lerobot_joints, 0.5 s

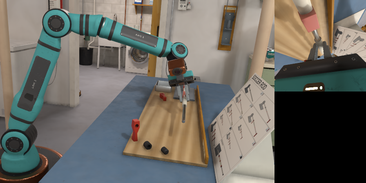R joints -19 15 91 -36 70 122, 826 136 908, 29 -48 -83, 95 6 30, 18. Camera 881 -1003 1264, -22 93 -29, 97 25 6
{"j1.pos": -19.2, "j2.pos": 15.0, "j3.pos": 90.8, "j4.pos": -35.9, "j5.pos": 70.0, "j6.pos": 121.9, "grip.pos": 16}

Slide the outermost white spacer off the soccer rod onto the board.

{"j1.pos": -9.0, "j2.pos": 12.6, "j3.pos": 94.0, "j4.pos": -35.8, "j5.pos": 63.6, "j6.pos": 113.9, "grip.pos": 0}
